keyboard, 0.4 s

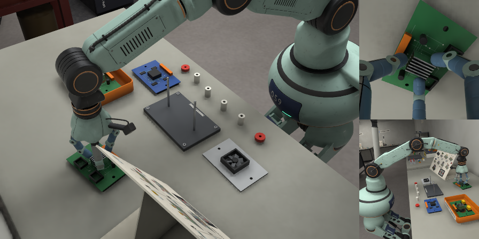R -198 696 582, -1 100 0, -69 0 -72, 37, tips 0 -26 146, 23 13 146, -22 13 146. Base. Camera 732, 0 70 71, 100 0 0

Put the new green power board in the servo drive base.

> x24 thumb 0 9 -4 index -11 -7 -5 middle 11 -6 -5
